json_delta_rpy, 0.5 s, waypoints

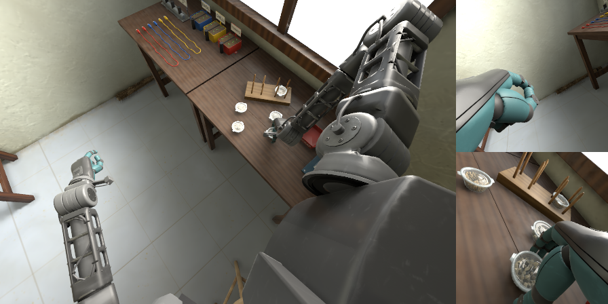R 168 -503 19, 1 1 -100, 30 -95 0, 76, tips 15 1 124, 21 92 126, 4 92 125, -13 112 120. L 719 22 126, 25 -21 -95, -88 35 -31, 0, tips 33 -78 95, 29 -110 122, 6 -40 64, -10 -38 59. Base. Camera 186 -49 768, 17 -32 -93, -88 -47 0

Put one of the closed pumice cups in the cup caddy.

{"right": {"position": {"x": -0.3, "y": -0.7, "z": -0.2}, "rotation": {"roll": -0.1, "pitch": 0.0, "yaw": 0.0}, "grip": 0.64, "thumb": {"thumb_x": 1.0, "thumb_y": 9.0, "thumb_z": 1.0}, "index": {"index_x": 0.0, "index_y": -6.4, "index_z": 0.0}, "middle": {"middle_x": 0.0, "middle_y": -5.8, "middle_z": 0.0}, "ring": {"ring_x": 0.1, "ring_y": -0.8, "ring_z": 0.1}}, "left": {"position": {"x": -0.1, "y": -0.2, "z": -0.1}, "thumb": {"thumb_x": -0.7, "thumb_y": -0.4, "thumb_z": 0.2}, "index": {"index_x": -0.1, "index_y": 0.3, "index_z": 0.2}, "middle": {"middle_x": 0.0, "middle_y": 0.3, "middle_z": 0.0}, "ring": {"ring_x": 0.0, "ring_y": 0.0, "ring_z": 0.8}}, "base": {"forward": -0.1, "left": -0.2, "turn_left": 0.0}}
